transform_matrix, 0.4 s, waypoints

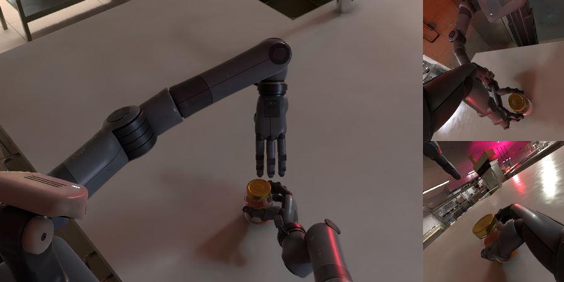R 625 183 62, -18 94 -29, 98 20 4, 67, tips 17 6 124, 27 89 125, 6 89 125, -16 88 121. L 635 173 222, 2 1 -100, 68 73 2, 96, tips 17 13 122, 29 -106 123, 6 -107 125, -18 -107 121. Camera -39 -511 1153, 45 58 -68, 76 -65 -5
right matrix: -0.092 0.980 -0.177 0.625 0.275 0.196 0.941 0.183 0.957 0.038 -0.287 0.062; gripper: 0.067; thumb: 0.017 0.006 0.124; index: 0.027 0.089 0.125; middle: 0.006 0.089 0.125; ring: -0.016 0.088 0.121
left matrix: -0.733 0.680 0.016 0.635 0.681 0.733 0.006 0.173 -0.008 0.015 -1.000 0.222; gripper: 0.096; thumb: 0.017 0.013 0.122; index: 0.029 -0.106 0.123; middle: 0.006 -0.107 0.125; ring: -0.018 -0.107 0.121

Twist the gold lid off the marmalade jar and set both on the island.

right matrix: -0.093 0.980 -0.176 0.625 0.275 0.195 0.941 0.183 0.957 0.040 -0.288 0.062; gripper: 0.091; thumb: 0.017 -0.008 0.124; index: 0.029 0.102 0.125; middle: 0.006 0.103 0.125; ring: -0.017 0.102 0.121
left matrix: -0.733 0.680 0.016 0.635 0.681 0.733 0.006 0.172 -0.008 0.016 -1.000 0.222
